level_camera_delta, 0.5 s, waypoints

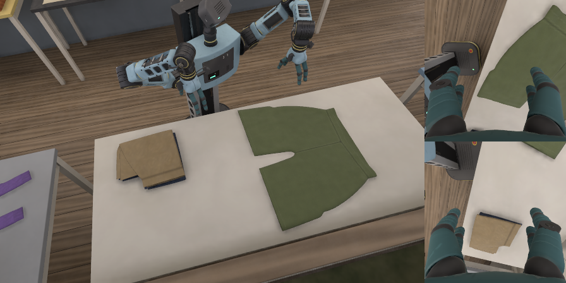R -122 771 686, 1 100 0, 57 0 -82, 112, tips 19 -66 131, 19 66 131, -19 66 131, -19 -66 131. L 327 828 882, 0 100 0, 57 0 -82, 112, tips 19 66 131, 19 -66 131, -19 -66 131, -19 66 131. Base. Camera 1041, -5 85 53, 100 6 0

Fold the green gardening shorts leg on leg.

R503499503499500501500 L503501502500500500500 B500597500
